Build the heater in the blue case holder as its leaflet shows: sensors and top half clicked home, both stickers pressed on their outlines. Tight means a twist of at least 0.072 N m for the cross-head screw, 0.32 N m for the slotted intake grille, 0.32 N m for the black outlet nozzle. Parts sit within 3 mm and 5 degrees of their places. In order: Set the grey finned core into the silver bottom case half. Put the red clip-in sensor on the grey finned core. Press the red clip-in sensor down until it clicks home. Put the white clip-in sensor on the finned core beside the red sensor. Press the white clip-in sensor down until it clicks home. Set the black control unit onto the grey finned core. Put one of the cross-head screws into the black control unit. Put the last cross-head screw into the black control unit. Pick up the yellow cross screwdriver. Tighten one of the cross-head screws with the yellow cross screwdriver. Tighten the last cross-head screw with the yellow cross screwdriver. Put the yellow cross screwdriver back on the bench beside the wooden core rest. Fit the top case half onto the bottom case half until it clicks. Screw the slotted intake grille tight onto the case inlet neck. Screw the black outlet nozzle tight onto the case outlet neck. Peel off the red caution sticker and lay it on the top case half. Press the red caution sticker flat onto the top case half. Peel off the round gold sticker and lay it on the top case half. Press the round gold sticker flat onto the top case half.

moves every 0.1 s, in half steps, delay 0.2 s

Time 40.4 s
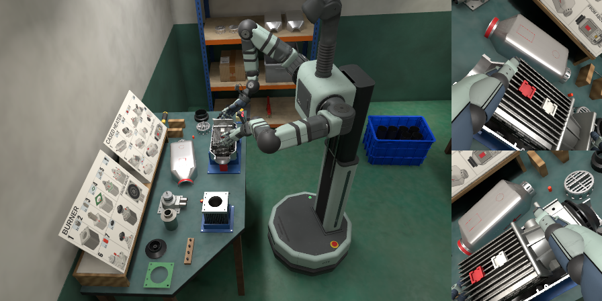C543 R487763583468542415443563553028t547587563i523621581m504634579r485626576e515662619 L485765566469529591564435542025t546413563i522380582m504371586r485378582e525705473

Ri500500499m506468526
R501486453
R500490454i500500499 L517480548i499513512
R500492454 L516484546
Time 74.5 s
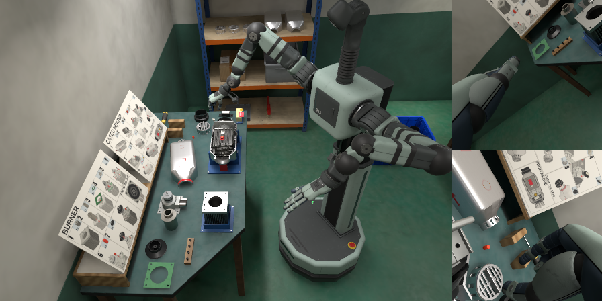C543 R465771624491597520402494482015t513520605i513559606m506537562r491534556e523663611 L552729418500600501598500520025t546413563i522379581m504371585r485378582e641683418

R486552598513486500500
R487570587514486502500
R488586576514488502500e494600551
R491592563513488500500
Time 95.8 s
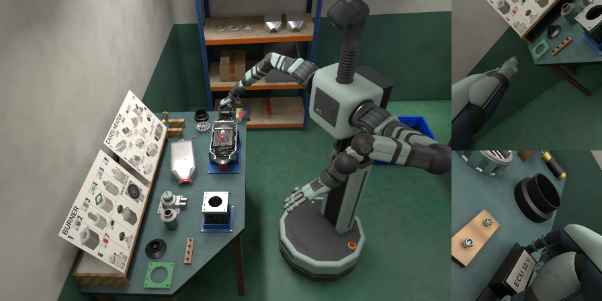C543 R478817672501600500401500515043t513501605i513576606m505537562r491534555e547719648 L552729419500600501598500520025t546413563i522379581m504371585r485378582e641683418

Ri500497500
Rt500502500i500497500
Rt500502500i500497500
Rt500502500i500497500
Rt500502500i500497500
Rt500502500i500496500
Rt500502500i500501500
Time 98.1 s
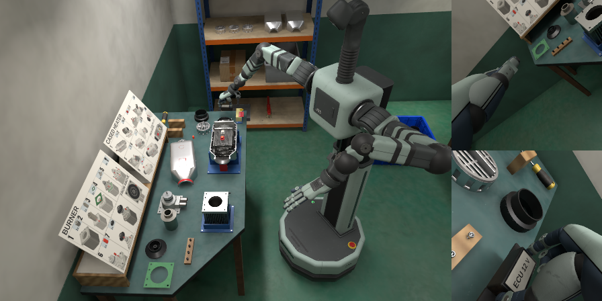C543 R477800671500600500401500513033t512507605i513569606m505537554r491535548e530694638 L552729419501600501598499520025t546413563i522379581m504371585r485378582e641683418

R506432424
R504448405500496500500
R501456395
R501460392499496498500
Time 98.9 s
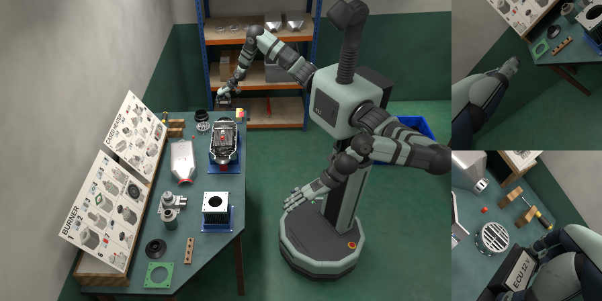C543 R477774634500600500400500509034t512507605i513569606m505538553r491536548e523663611 L552729419501600501598499520025t546413563i522379581m504371585r485378582e641683418

R502468399499496498500e509460434
R500482413
R502504438
R501512466498498501500
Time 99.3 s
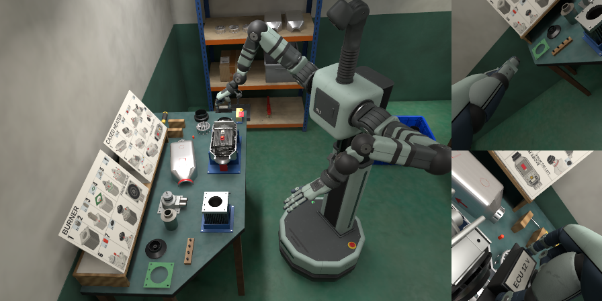C543 R477767612500600500400500506034t512507605i513569606m505538553r491536548e524655597 L552729418500600501598499520025t546413563i522379581m504371585r485378582e641683418

R501508489
hold
R502500503
hold
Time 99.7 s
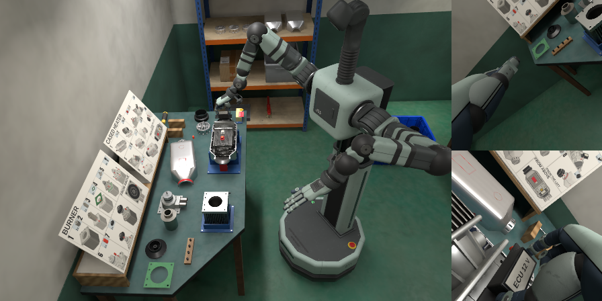C543 R477769605500600499400500505034t512507605i513569606m505538553r491536548e523656594 L552729418500600501598499520025t546413563i522379581m504371585r485378582e641683418

Rt502511499r500501499
hold
R501500502
hold
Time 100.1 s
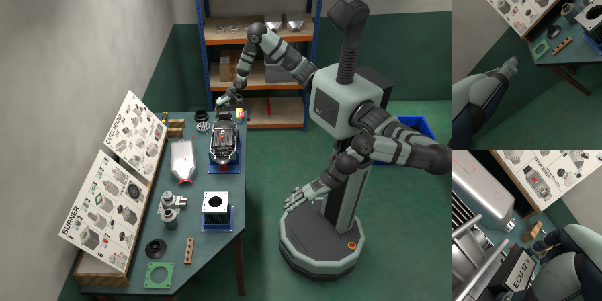C543 R477769605500600499400500505034t513507605i513569606m505538553r491536547e523656594 L552729418500600501598500520025t546413563i522379581m504371585r485378582e641683418

hold
hold
R502502499501500504500
R502506499501500507500
R503514498502498509500
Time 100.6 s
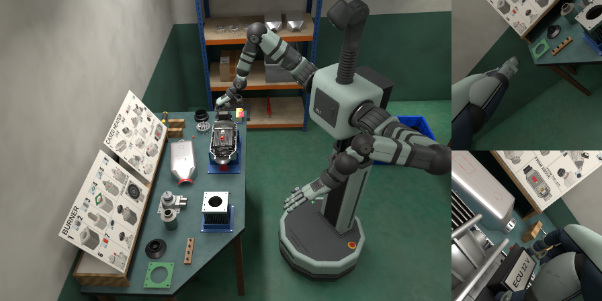C543 R477769605500600499400500505034t514507605i513569606m505538553r491537547e523656595 L552729419500600501598500520025t546413563i522379581m504371585r485378582e641683418

R503518498500498510500t499511500
R503518500499500508500
R503516500499500506500
hold
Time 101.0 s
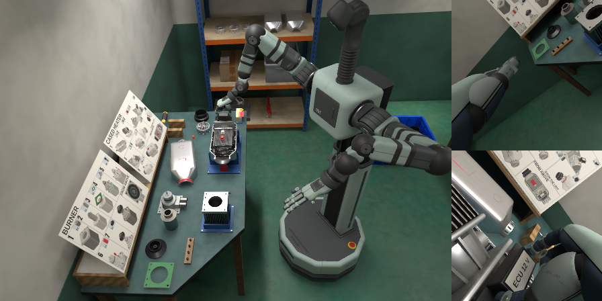C543 R477772604493600500400493504034t513507605i513569606m505538553r491537547e520660597 L552729418500600501598500520025t546413563i522379581m504371585r485378582e641683418

R503502500
hold
hold
R503502500500502500500
R502506499500504500500
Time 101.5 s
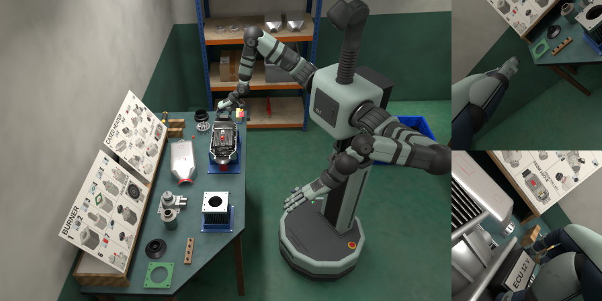C543 R477774604492600500400492504034t512507605i513569606m505538553r491537547e519661598 L552729418500600501598500520025t546413563i522379581m504371585r485378582e641683418

R502510499
R501512502502502499500
R504510502
R506508501
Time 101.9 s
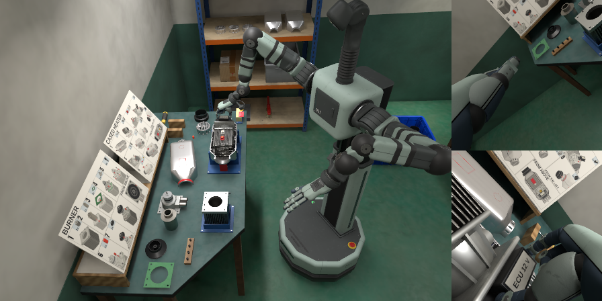C543 R477776604492600500401492506034t512507605i513569606m505538553r491537547e518663597 L552729418500600501598500520025t546413563i522379581m504371585r485378582e641683418

R506506501499500498500
R506504501499500496500
R502502503498500491500
R500504503500500490500
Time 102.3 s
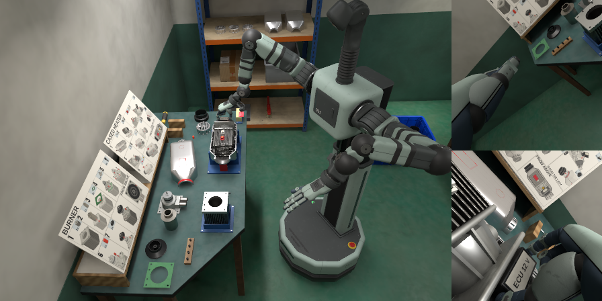C543 R478778604493600500400493507034t512507605i513569606m505538553r491537547e517664597 L552729418500600501598500520025t546413563i522379581m504371585r485378582e641683418

R498502504501500492500
hold
R501500504499500498500
Rt502511499
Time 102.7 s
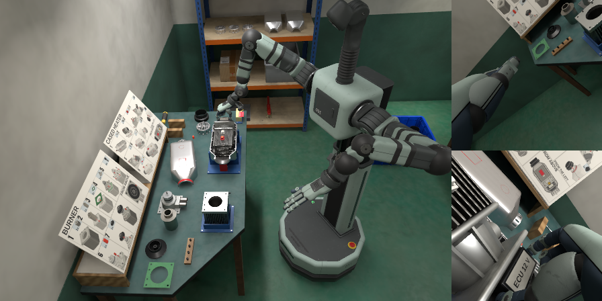C543 R478779604500600500400500507034t512507605i513569606m505538553r491537547e517663595 L552729418500600501598500520025t546413563i522379581m504371585r485378582e641683418

hold
hold
Rt500508500i500491499
Rt500503500i500497500
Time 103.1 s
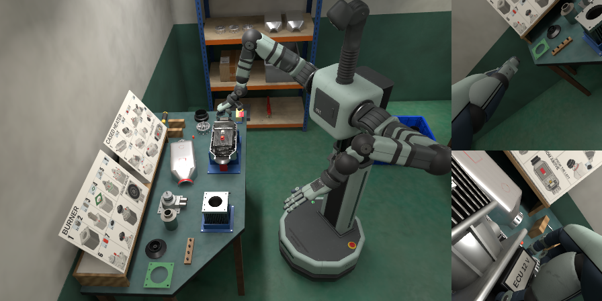C543 R478779605500600500400500507034t513507605i513569606m505538553r491537547e517663596 L552729419500600501598500520025t546413563i522379581m504371585r485378582e641683418

Rt499500500i500501500
Rt500499500
Ri500501500
Rt500499500i500501500
Rt500497500i500503500
Rt500494500i500508500m500499503r500499502
Rt500494500i500508500m500499506r500499504
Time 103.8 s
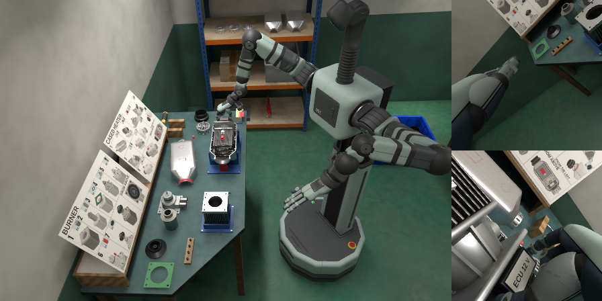C543 R478779605500600500400500507038t513504605i513572606m505538553r491537547e517664596 L552729418500600501598500520025t546413563i522379581m504371585r485378582e641683418

Rm500499506r500499504
R501498502t500499500m500500505r500499505
R501488502m500500504r500499504
R501474502r500499504
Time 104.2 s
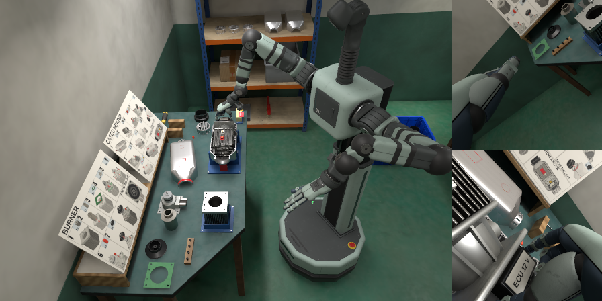C543 R478779605500600500400500507047t513499605i513579606m505537560r491535551e517663596 L552729418500600501598500520025t546413563i522379581m504371585r485378582e641683418

R503448500
R503426500
R503418500
R503426500
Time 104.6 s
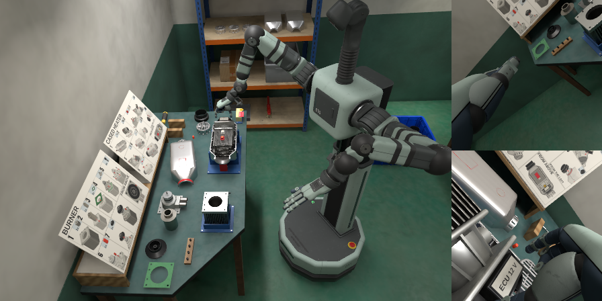C543 R478769605500600500400500507047t513499605i513580606m505537562r491534555e523655594 L552729419500600501598499520025t546413563i522379581m504371585r485378582e641683418

R503456500
hold
R500500503
hold
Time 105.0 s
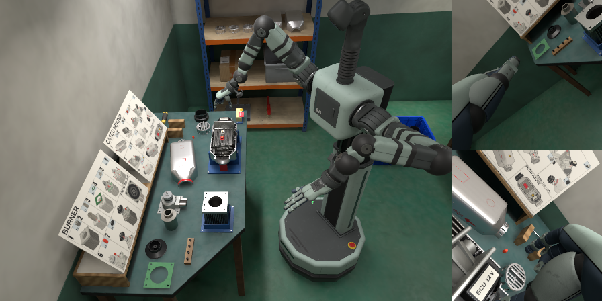C543 R478758604500600500400500507047t513499605i513580606m505537562r491534555e530648591 L552729418500600501598500520025t546413563i522379581m504371585r485378582e641683418

hold
hold
hold
hold
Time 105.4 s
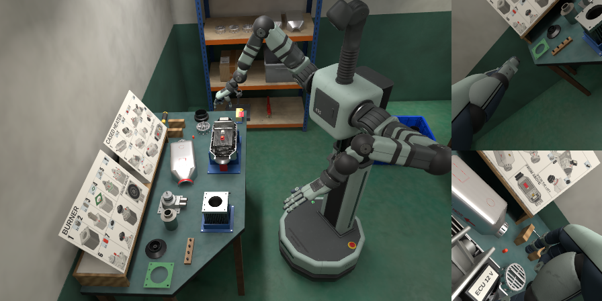C543 R478759604500600500400500507047t513499605i513580606m505537562r491534555e530648591 L552729418500600501598499520025t546413563i522379581m504371585r485378582e641683418

hold
R501514524500516500500t500501500i500499500
R503530549500534500500t500504500i500496500
R503542564500548500500t500508500i500493500
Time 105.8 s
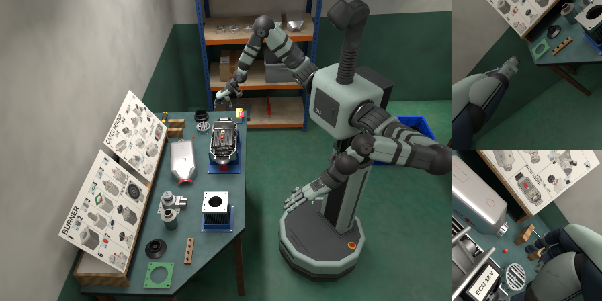C543 R478760606500600500401500511046t513499605i513579606m505537562r491534555e529649591 L552729418500600501598500520025t546413563i522379581m504371585r485378582e641683418

R504548573500556500500t500510500i500490500
R505552577500560500500t500510500i500489500
R504550579500560500500t500509500i500489500
R502550577500560500500t500508500i500490500
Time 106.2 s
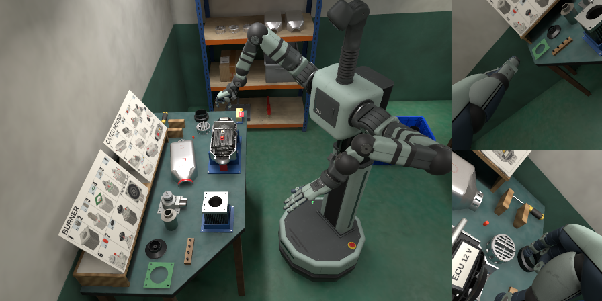C543 R479770621501600500413501549031t513509605i513568606m505537562r491534555e521658591 L552729418500600501598500520025t546413563i522379581m504371585r485378582e641683418

R504550579501560502500t500508500i500490500
R504552579501560502500t500509500
R504554576500560500500
R503558569500560500500t501511497i502486496m500500499r500500499
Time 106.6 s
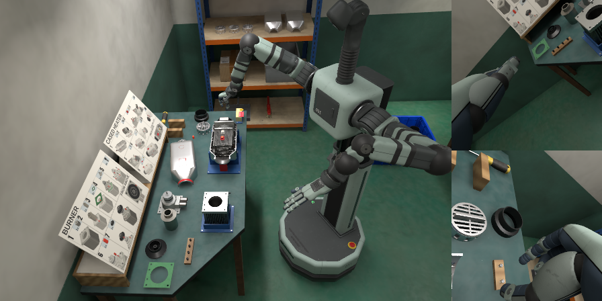C543 R479781638500600500443500582015t513519605i513557606m505537562r491534555e513670594 L552729418500600501598500520025t546413563i522379581m504371585r485378582e641683418

R504562563501560502500t500501500i500497500m500499500r500499500
R503570556501558502500t499501500
R502574547500554500500t501513496i502489496m500500499r500500499
R502570534500540500500t500501500i500502500m500501500r501500500
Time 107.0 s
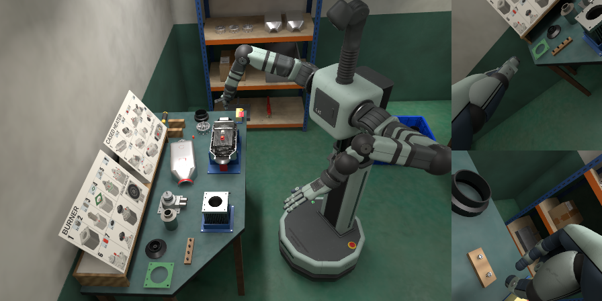C543 R479795652500600500484500599006t513525604i513551605m505536562r491534555e508687600 L552729419500600501598500520025t546413563i522379581m504371585r485378582e641683418

R502562522500526500500i499505501m500500501r500500501
R503536510501512502500m500500501r500500501
R504510502500504503500
hold
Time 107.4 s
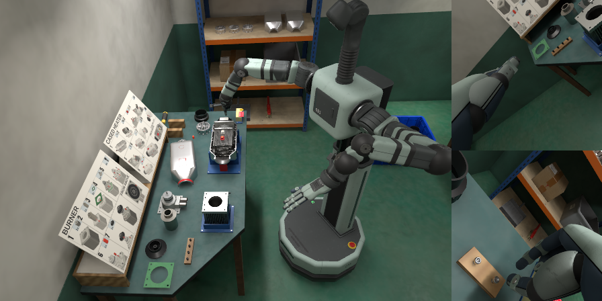C543 R479808657501600500506500600005t513527604i513552605m505537563r492534556e507702603 L552729419500600501598499520025t546413563i522379581m504371585r485378582e641683418

hold
hold
hold
R500500500
R499498498
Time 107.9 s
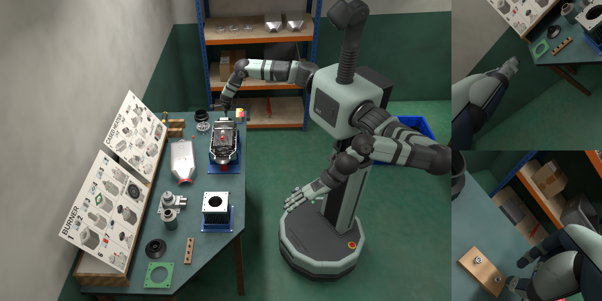C543 R480808657500600500506500600006t513526604i513553605m505537563r492534556e507702604 L552729419500600501598500520025t546413563i522379581m504371585r485378582e641683418

R500498500
hold
hold
hold
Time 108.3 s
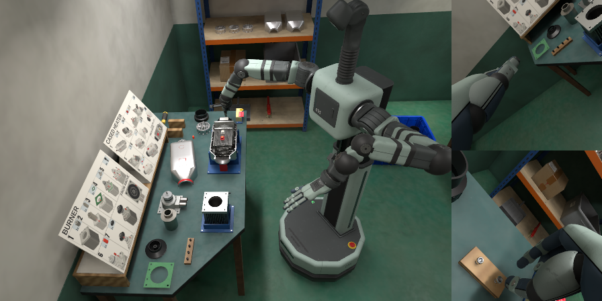C543 R479808657500600500506500600006t513526604i513553605m505537563r492534556e507702603 L552729419500600501598499520025t546413563i522379581m504371585r485378582e641683418

R503508500
R504518499
R504524499
R506528498
R504526499
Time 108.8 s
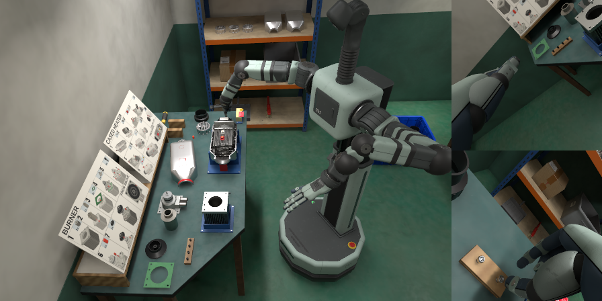C543 R479811657500600500506500600006t513526604i513553605m505537563r492534556e507706603 L552729419500600501598500520025t546413563i522379581m504371585r485378582e641683418

R503522498500500500500
R502516499
R503510500
hold
